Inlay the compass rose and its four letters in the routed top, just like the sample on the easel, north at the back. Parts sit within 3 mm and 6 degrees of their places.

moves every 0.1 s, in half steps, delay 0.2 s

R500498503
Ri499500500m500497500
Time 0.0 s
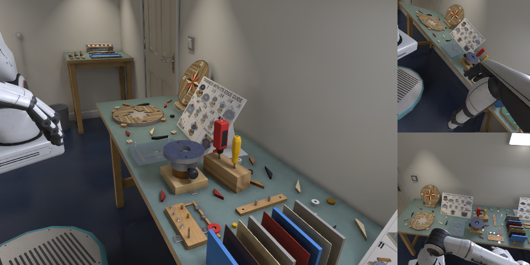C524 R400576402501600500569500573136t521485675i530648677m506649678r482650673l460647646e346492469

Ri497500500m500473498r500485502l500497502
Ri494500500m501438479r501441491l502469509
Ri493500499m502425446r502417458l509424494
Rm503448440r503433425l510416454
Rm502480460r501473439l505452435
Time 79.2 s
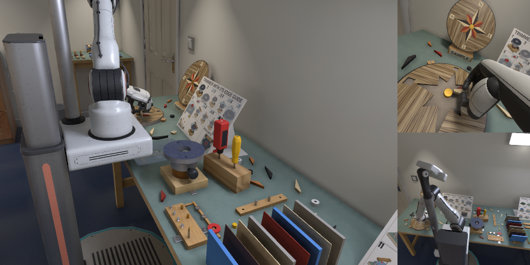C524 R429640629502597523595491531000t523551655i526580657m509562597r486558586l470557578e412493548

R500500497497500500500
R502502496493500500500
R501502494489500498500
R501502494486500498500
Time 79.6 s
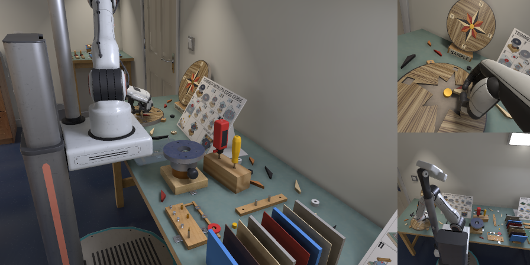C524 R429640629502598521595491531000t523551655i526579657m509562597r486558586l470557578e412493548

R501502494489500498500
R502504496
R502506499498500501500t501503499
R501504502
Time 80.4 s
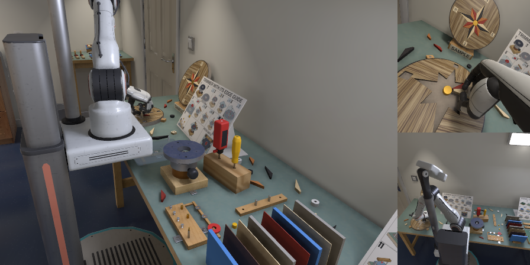C524 R429643628503599513595493531000t524551655i526580657m509562597r486558586l470557578e412495550

R502504496
R502502499
hold
hold
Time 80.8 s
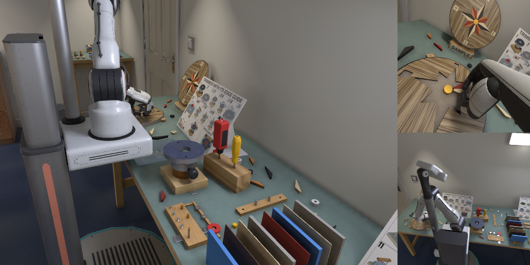C524 R429644628503599513595493531000t524551655i526579657m509562597r486558586l470557578e412496551

hold
R500492497
R500484497
R500470497
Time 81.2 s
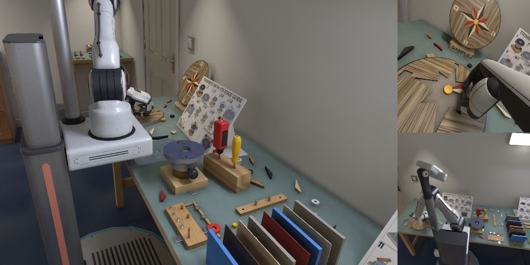C524 R429644628503599513595493531000t524551655i526579657m509562596r486558586l470557578e412496552

R507464495
R526474482500504500500
R548492464500508500500
R565500450500510500500
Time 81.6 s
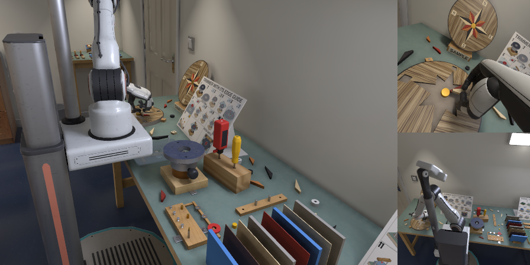C524 R430638627503599513595493531000t524551655i526579657m509562596r486558586l470557578e413493548

R575500443500510500500
R580498439500512500500
R578500440500512500500
R568508447499512498500
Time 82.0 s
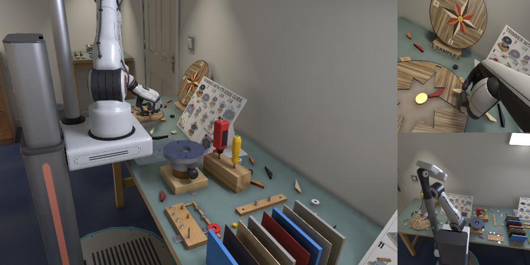C524 R445638617503599513597494524000t524551655i526579657m509562596r486558586l470557578e419489543

R557516455499510498500
R541522469500508497500
R529524475500506497500
R515522487
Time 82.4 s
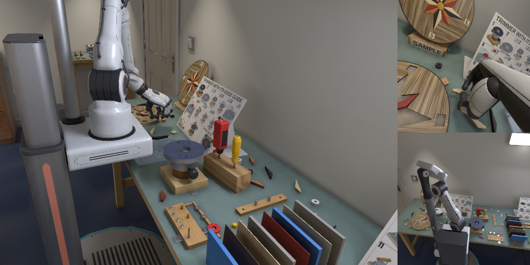C524 R459640606504599512598494517000t524551655i526579657m509562596r486558586l470557578e425487541

R507516493
hold
hold
hold
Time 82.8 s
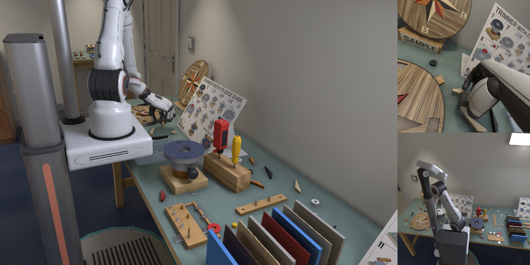C524 R462645604505599512599493515000t524551655i526579657m509562596r486558586l470557578e427489544

hold
R500500500
R500504500
R502508499
R500508497
R500506497
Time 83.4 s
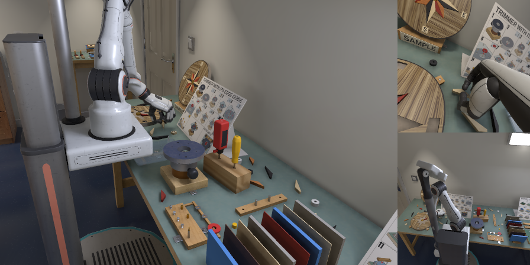C524 R462645604505599512599493515000t524551655i526579657m509562596r486558586l470557578e426490545

R499506498
R500504500
R502504499
R500504497
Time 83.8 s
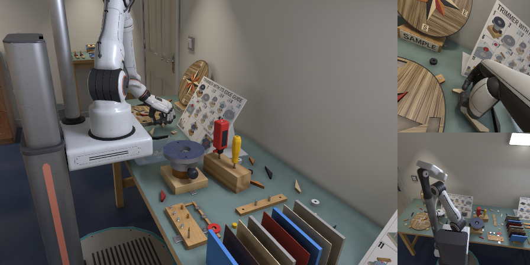C524 R462647604505599512599493515000t524551655i526579657m509562596r486558586l470557578e426491547

R500504497
hold
hold
R499500498
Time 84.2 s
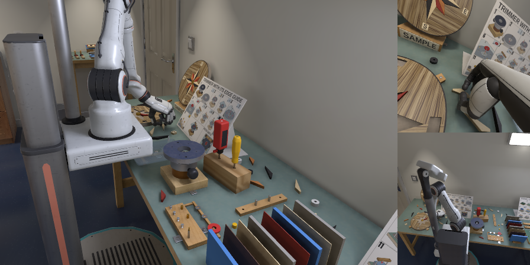C524 R462648604505599512599493515000t524551655i526579657m509562596r486558586l470557578e427492548

hold
hold
R502500499t501502499
R502500499500502500500t500501500i500499500
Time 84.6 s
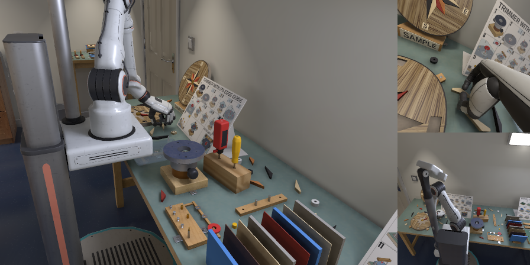C524 R462648604505599512599493515000t524551654i526579657m509562596r486558586l470557578e426492548

Rt500499500i500501500
R499500498500500500500t500498500i500502500
R500500497500498500500t500497500i500503500
R500498497t500497500i500503500
R502492499t500495500i499507500m500500503r500500502l500499502
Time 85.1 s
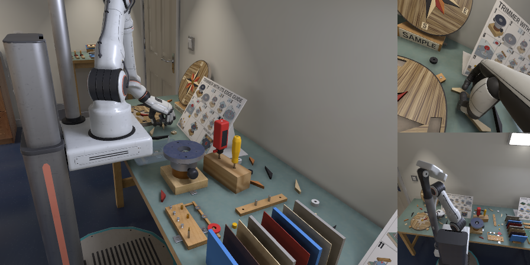C524 R462648604505599512599493514000t524550654i526580657m509562596r486558586l470557578e426492548

R500486500t500494500i499508500r500500503l500498503
R499476498t500496500i499506500m500500506r500498504l501498504
R497466500m500500506r500499504l501499503
R491462509494500499500l501500503
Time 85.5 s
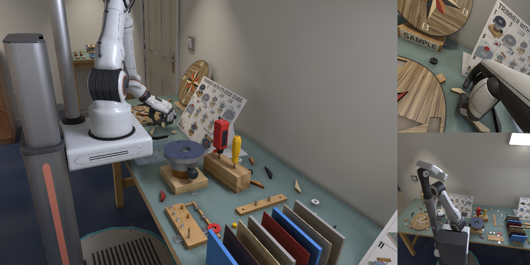C524 R462647604505599512599493515008t524545654i525587657m509562599r486558588l469556580e427491547

R484466516489500498500r499500503
R481484521487500495500r499500502l500501502
R479502519487500495500
R486512512m499500501
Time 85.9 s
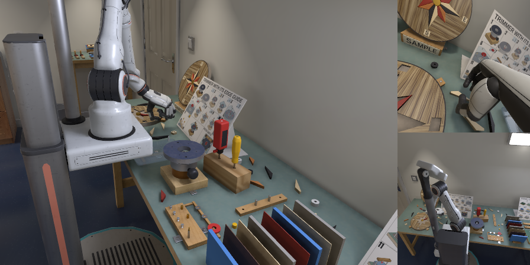C524 R460640606506599508599493515012t524543654i525590657m509562605r486557592l470555584e425488542

R495512503497500500500
R499506498m500500501
hold
hold
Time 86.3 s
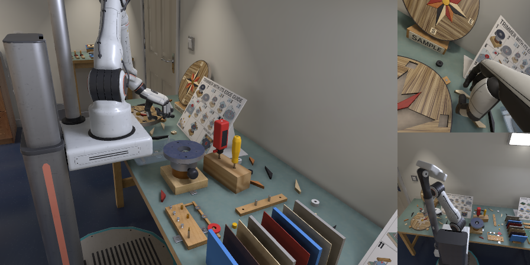C524 R457642608509600502598491515011t524543654i525590657m509561605r486557594l470556585e423491546

hold
R517512493
R531524488498498501500
R525528490
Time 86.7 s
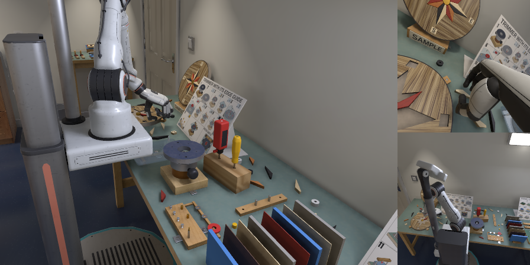C524 R457642609509600502598491516011t524543654i525590657m509561606r486557594l470556585e423491546

R511520495
R503512498
R500510497
hold
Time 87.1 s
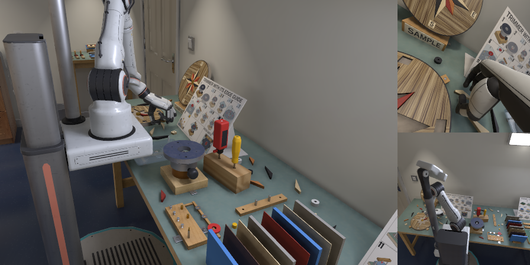C524 R461647607508600501598492517011t524543654i525590657m509561606r486557594l470556585e425493550

hold
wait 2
Rt500503500i500497500
Rt500505500i500495500
Ri500495500
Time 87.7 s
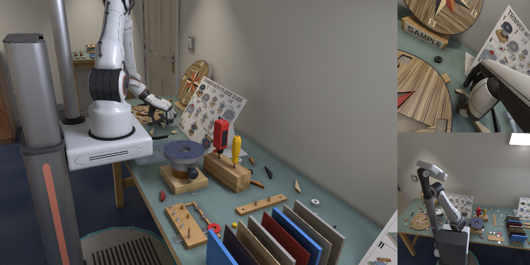C524 R461648607508600501598492517011t524543654i525590657m509561606r486557594l470556585e425494551

Rt500503500i500494500
Rt500502500i501494500
Rt500502500i501494499
Rt500503500i501494499
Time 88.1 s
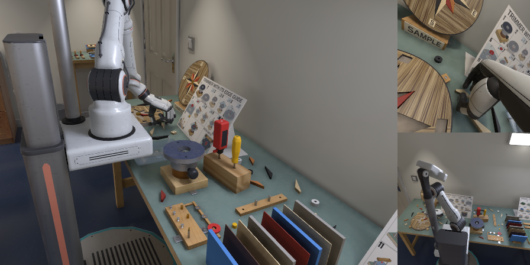C524 R461648607508600501598492517004t524548654i525585657m509561606r486557594l470556585e425494551

Rt500504500i500495500
Rt500501499i500498499m500500499l500500499
Rm500500497r500501497l500500497
Rm500500496l501500496
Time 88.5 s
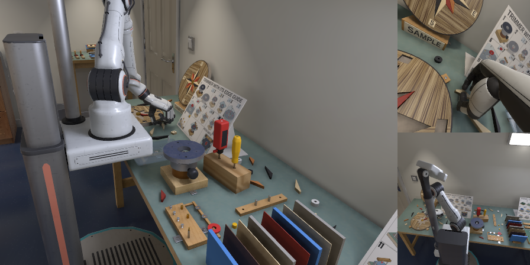C524 R461648607508600501598492516000t524549655i526580658m509561606r486557594l470556585e425494551

Rt501501499m500500496r500501497
hold
Ri500499499m500500498r500501498
hold
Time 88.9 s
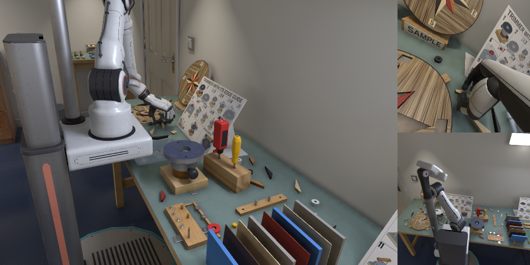C524 R461648607508600501598492517000t524549654i526580657m509562601r486558590l470556581e425494551

R502498499
R502492499
R500482500
R492470503
R481460508500498500500
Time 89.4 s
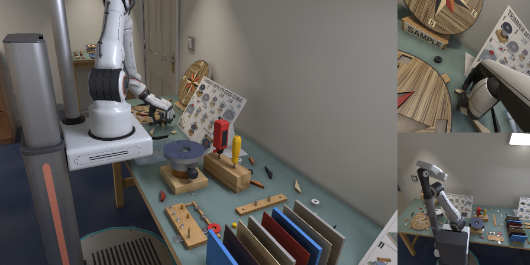C524 R461648607508600501598492517001t524549654i526580656m509562600r486558589l470556581e425494551

R463460524500494500500
R443468537500490500500
R423480551500488500500
R412490559500486500500
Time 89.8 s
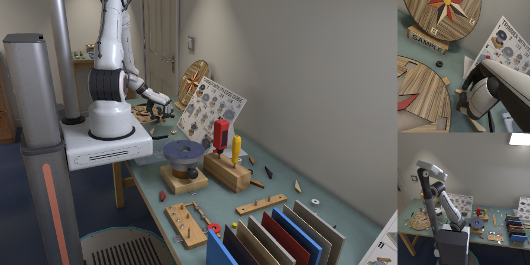C524 R457640610508600502598492519001t524549654i526580656m509562600r486558589l470556581e423490546

R417496556500486500500
R427500549501488502500
R445504536501490502500t499502500i500498500r500500499l500501499
R458508527501492502500
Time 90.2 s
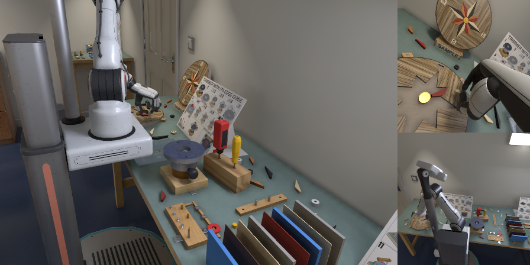C524 R439638622509600502596491528001t525549654i526580656m509562600r486558589l470556581e416492548

R473512517
R489512508501498502500t501503499
R497506502
hold
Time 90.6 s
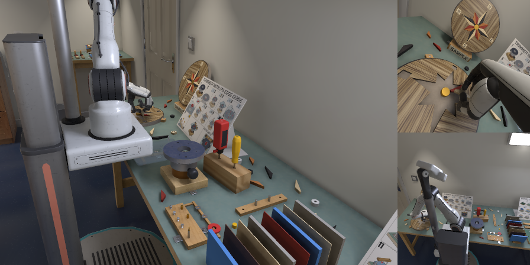C524 R429639628509600503594491533000t524549655i526579657m509561599r486558588l470557580e411496551

hold
hold
R500500497498498501500
R501502494493498500500
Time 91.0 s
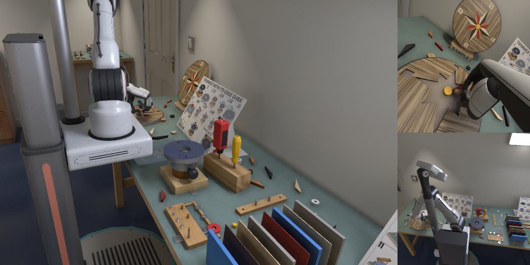C524 R429640629509600503594491533000t524549655i526579657m509561599r486558588l470557580e411496552

R501504494491498501500
R500506497496500501500
R502506499
R501504502
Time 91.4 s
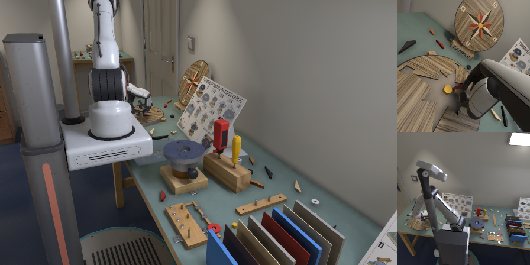C524 R429641628508600499593493535000t524549655i526579657m509561599r486558588l470557580e411497552

R501502502
R502504499
R502504499
R502504499
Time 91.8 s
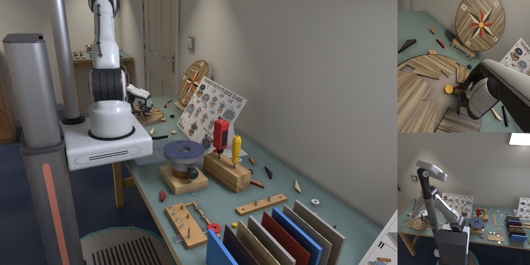C524 R429642629508600499594493534000t524549655i526579657m509561599r486558588l470557580e411498554

R502502499
hold
hold
Rt500501499i500499499
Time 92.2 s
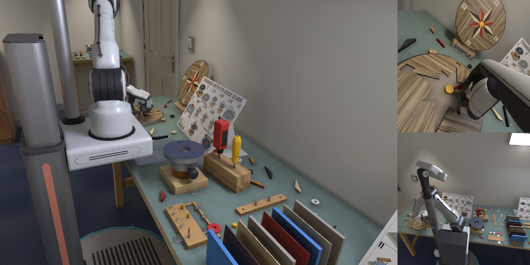C524 R429643629508600499594493534000t524549655i526579657m509561599r486558588l470557580e411498554

Rt499500500i500499500
Rt500499500i500501500
Rt500498500i500502500
Rt500497500i499505500m500500501r500500501l500500501
Rt500492500i499510499m500500503r500500503l500500502
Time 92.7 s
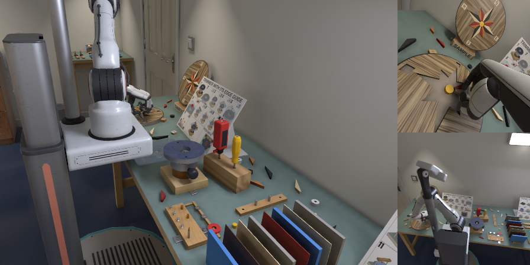C524 R429643629508600499594493534000t524549655i526579657m509561599r486558588l470557580e411498554

R500494497t500495500l501499503
R500488500t500498500m499500503r500500503l501499503
R496482505500498500500m499500503
R489480515500494500500r500499502l500500502
